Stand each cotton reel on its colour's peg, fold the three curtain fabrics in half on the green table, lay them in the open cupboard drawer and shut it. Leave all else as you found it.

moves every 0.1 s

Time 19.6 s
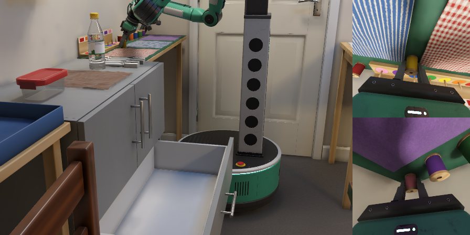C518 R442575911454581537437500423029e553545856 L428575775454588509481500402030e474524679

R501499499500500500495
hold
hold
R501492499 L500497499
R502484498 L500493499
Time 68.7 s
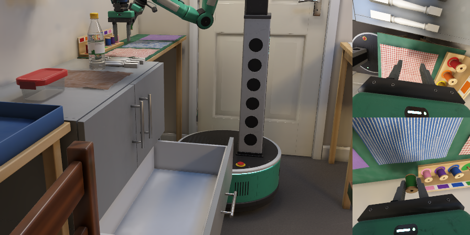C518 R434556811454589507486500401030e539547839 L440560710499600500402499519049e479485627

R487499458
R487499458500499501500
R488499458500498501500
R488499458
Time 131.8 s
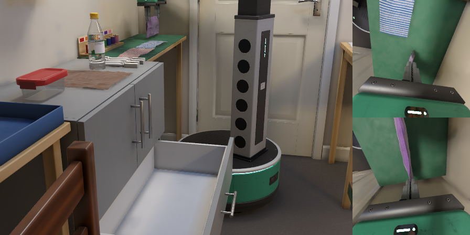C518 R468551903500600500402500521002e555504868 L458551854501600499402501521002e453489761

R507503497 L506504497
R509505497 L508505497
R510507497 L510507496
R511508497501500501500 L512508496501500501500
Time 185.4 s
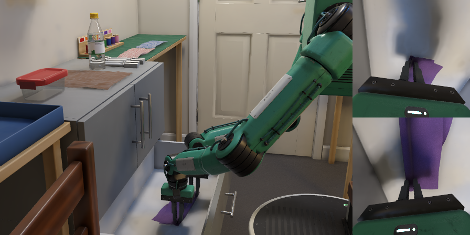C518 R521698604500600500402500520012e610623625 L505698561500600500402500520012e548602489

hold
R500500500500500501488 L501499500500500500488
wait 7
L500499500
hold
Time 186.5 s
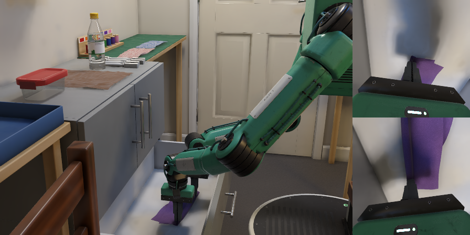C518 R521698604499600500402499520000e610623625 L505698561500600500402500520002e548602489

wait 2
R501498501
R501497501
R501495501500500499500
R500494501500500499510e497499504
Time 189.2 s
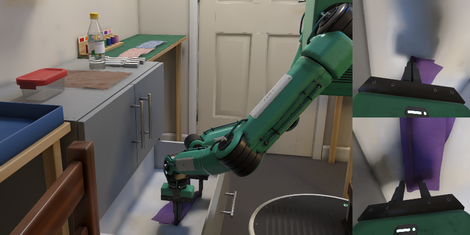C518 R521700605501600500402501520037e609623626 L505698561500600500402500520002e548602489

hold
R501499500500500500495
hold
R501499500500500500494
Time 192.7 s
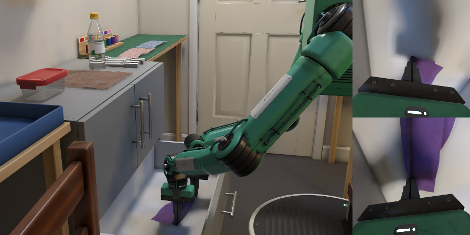C518 R521700605500600500402500520002e609623626 L505698561500600500402500520002e547602488

R496489501 L496490501
R494486502 L495487502
R493484502 L492483502
R492482502 L491481502
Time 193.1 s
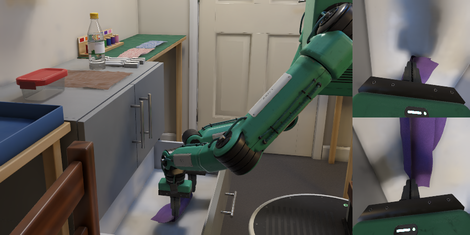C518 R518694606500600500402500520002e608623626 L502693561500600500402500520002e546600488

R492480503 L492480503
R493480504 L493480505
R494481507 L495480507
R495481509500499500500e495497510 L498481509500499500500e492493503
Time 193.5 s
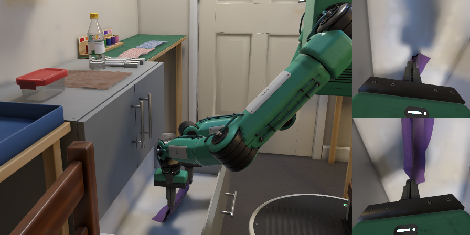C518 R515686608500600500402500520002e606622627 L499684563500600500402500520002e543597487

R497482512500497500500 L502483510500497500500
R499483514500496500500 L504483512500496500500
R500484515500496500500 L506484513499496500500
R500484516500496500500 L507484514500496500500
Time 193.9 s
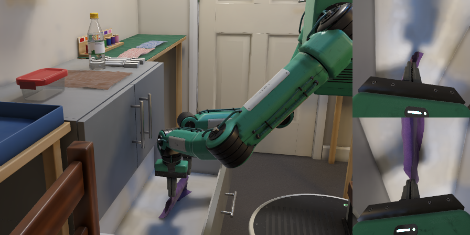C518 R514679613500600500401500515002e606621633 L500677568500600500401500515002e541596489

R501485516500496500500 L507485514500496500500
R501485515500496500500 L507485513500496500500
R501486516500497500500 L507486514500496500500
R501486517500497500500 L507486515500497500500
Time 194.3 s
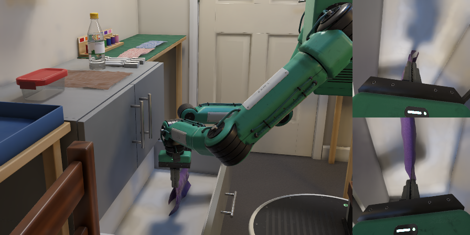C518 R514673620500600500400500510002e606621638 L503671574500600500400500509002e540596491

R502488518500497500500 L506488517500497500500
R502489519500497500500 L505490518
R503492519 L504492519500499500500
R504493520 L504493520
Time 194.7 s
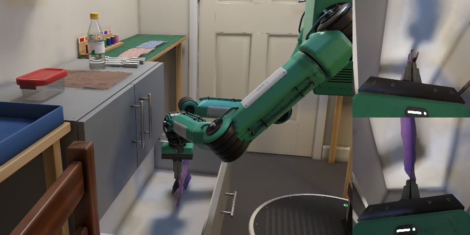C518 R515668628500600500400500506002e607620643 L505667582500600500400500506002e539595497

R504495520 L504494520
R504496520 L504496519
R503496517 L504497517
R503497514e501497511 L503497515
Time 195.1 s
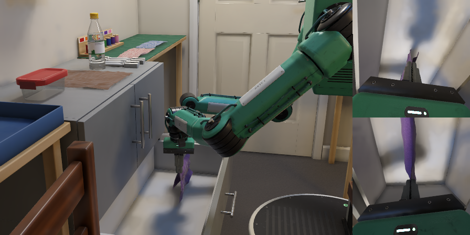C518 R516667637500600500400500506002e608620647 L506665590500600500400500506002e539595504

R502497511 L502497512
R501498508 L501498508
R501498504 L501498504
hold
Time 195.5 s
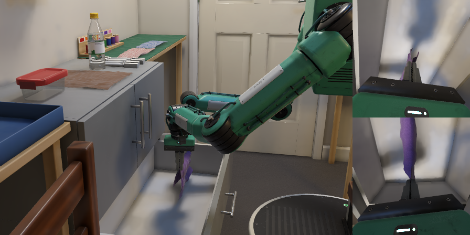C518 R516666640500600500400500506002e609619650 L507665594500600500400500506002e539595508

hold
hold
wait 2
R502500500500501500500 L502500500500501500500
R504500502500503500500 L504501500500503500500
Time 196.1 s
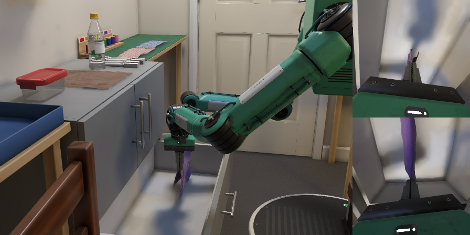C518 R517667641500600500400500508002e609619650 L507665595500600500400500508002e539595508

R506500503501505500500 L506502501500504500500
R507500504501506500500 L508503502500506501500
R508502505500507500500 L508505503500508501500
R507504506500508500500 L507507503500508500500
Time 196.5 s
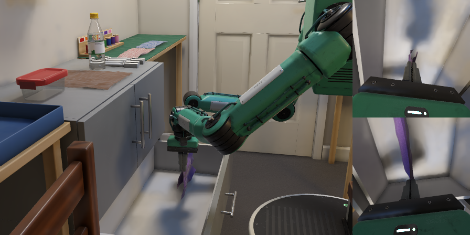C518 R520667643500600500401500517002e612620650 L510667596500600500402500517002e540596509

R501506505 L501507503
R495507504 L495508502
R492508503 L492508502
R491508502 L491508502
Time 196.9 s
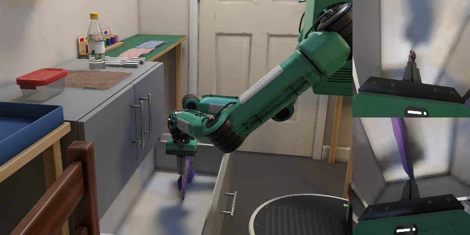C518 R517671644501600500402501520002e611620649 L508671597500600500402500520002e540596511

R491507502 L491508501
R492507502 L491508501
R492508502 L491507501
R492508502 L492508501
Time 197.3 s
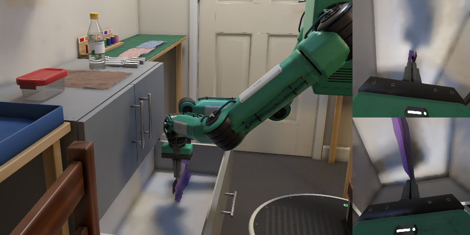C518 R513675645501600500402501520002e607619648 L504675598500600500402500520002e541595515

R492508502 L492509501
R492509502 L492509501
R492508502 L492508502
R493508502 L492508501
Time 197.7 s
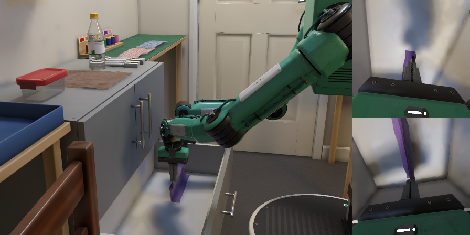C518 R510679646501600500402501520002e603618647 L500679598500600500402500520002e541595519

R494507502 L493507501
R494506501 L494506501
R495504501 L496504500500501501500
R498503501 L497502500
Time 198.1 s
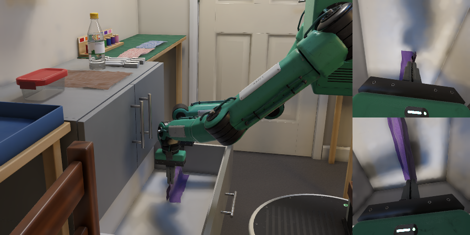C518 R507682646501600500402500520002e600617647 L497682599500600500402500520002e542595523

R499501500
L500500499
R500498500
hold
R501499500500501500500
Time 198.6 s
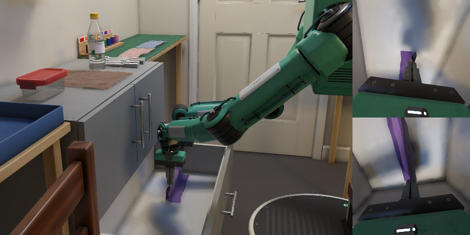C518 R507682646500600500402500520002e600617647 L497682599499600500402499520002e542595523

hold
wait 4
R501499500 L501499499
R502500500 L502500499
R504501499 L504501499
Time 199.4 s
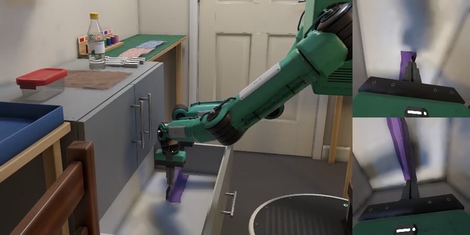C518 R507683646501600500402500521002e600617647 L497683599499600500402499520002e542595523

R505502499 L505502499
R506503498 L506503499500500499500
R506504498 L507504499
R506504498500500501500 L507504499
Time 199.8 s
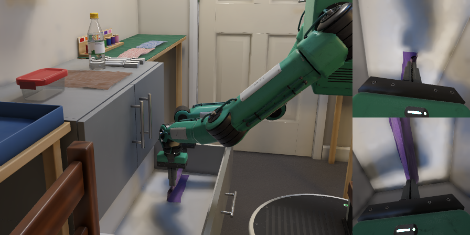C518 R510684646500600500402500521002e602618646 L500684599500600500402500520002e543596523

R506504498 L507504498
R506505498 L506505498
R505506498 L505506499
R504506498 L504506499
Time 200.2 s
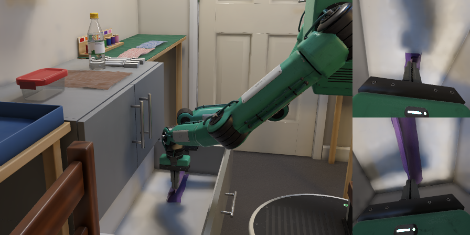C518 R512687645500600500402500521002e605619646 L502687598500600500402500520002e544597522

R503506498 L503505499
R503505499 L503505499
R503504499 L503504499
R502503500500501500500 L502503499
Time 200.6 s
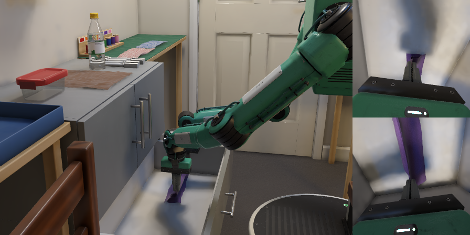C518 R513690645500600500402500521002e606619645 L503689598500600500402500520002e545598523

R502502499 L501502499
L501501499
hold
R500499500 L501499500
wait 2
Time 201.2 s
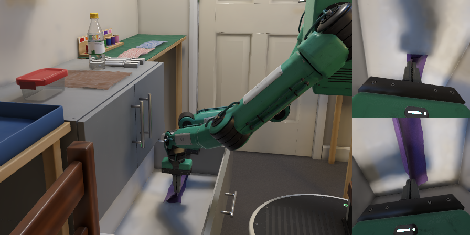C518 R513690645500600500402500521002e606619645 L504690598500600500402500520002e546599523

R500497500 L500497499e496497500
R500496500 L500495499
R500494500 L500493500501500500500
R500492500 L500492500
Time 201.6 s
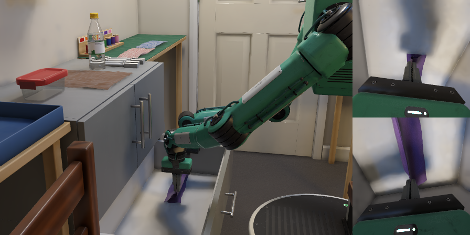C518 R513689645500600500402500521002e606620645 L504689598500600500402500520002e544598522

R500491500e498498505 L499490500
R499490500500499500500 L499489500
R499489500 L499488500
R499489499 L499488499
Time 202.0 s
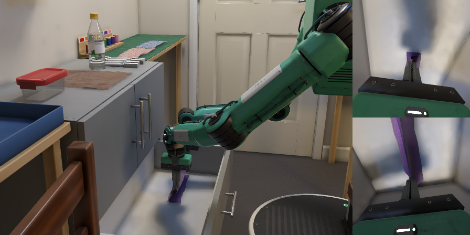C518 R513685645500600500402500520002e606619647 L503685598500600501402500520002e543597520

R499489499 L500488500
R499489500 L500488500
R499489500 L500488500
R499489500 L499489499
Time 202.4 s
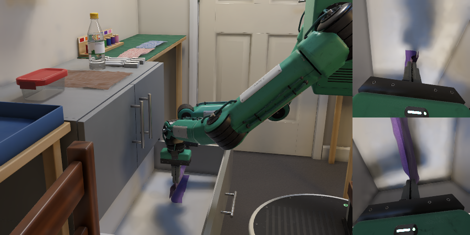C518 R512681645500600500402500520002e606619647 L503680598500600501402500520002e541596518

R499489500 L499489500
R499489500 L499488500
R498489500 L499488500
R497489501 L498488500
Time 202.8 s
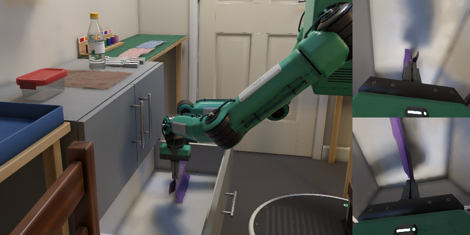C518 R512677645500600500402500520002e605619648 L502675598500600500402500520002e540595516

R497490501 L497489501
R496490501 L497489501
R496490501 L496489501
R496490500 L495489500
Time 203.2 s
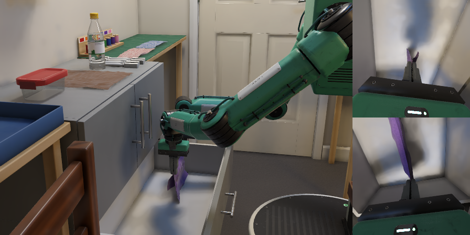C518 R510673646500600500402500520002e603618648 L501671599500600501402500520002e539593516

R496490500 L495490500
R495490501 L496490501
R496493501 L496491501
R497496500 L496493501
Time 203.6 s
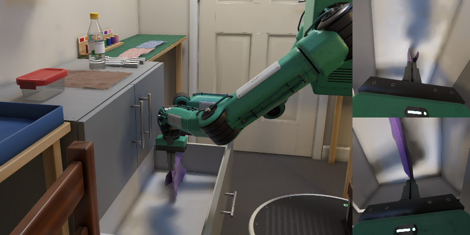C518 R508669646500600500402500520002e601617648 L498667599500600500402500520002e537592516

R499502500 L498500500
R501506500 L501507499
R502509499 L504510499
R503509499 L506508499
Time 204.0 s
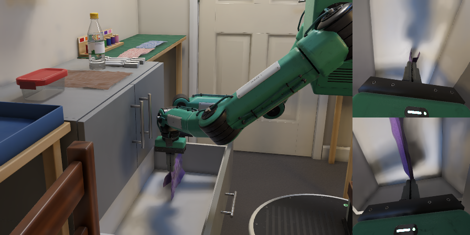C518 R507672646500600500402500520002e601617648 L498669599500600500402500520002e538592517

R505508499 L508507498
R507506498 L509506497
R508505498 L509505497
R508504498 L509505497
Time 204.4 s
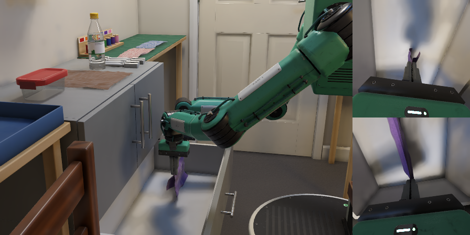C518 R510675645500600500402500520002e604618648 L502672598500600501402500520002e539594516

R508504498 L509505498
R509504498 L509505498
R509504498 L509505497
R509505498 L508506497
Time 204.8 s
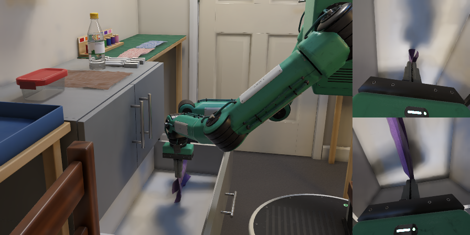C518 R514677645500600500402500520002e607620647 L506675598500600501402500520002e541596514

R508506498 L504508499
R506506498 L501509500
R502505499 L499508500
R500505500 L499507500
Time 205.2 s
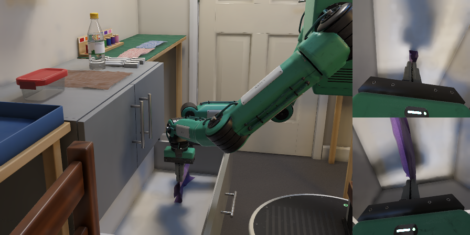C518 R516680644500600500402500521002e609620647 L506679597500600500402500520002e542597515

R499504500 L499505500
R499503500 L499503500
Re496498504
R499499500
